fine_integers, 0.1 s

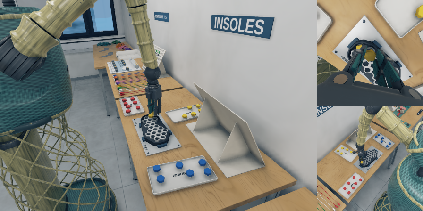R 612 -115 95, -1 0 -100, 49 -87 0, 29. Base. Camera 329 -1034 641, 28 84 -47, 94 -34 -4
61189,-11534,9520,30384,7938,-124,2868,0,0,0

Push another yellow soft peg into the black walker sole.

61128,-11618,9096,30483,7673,-180,1786,5,0,0
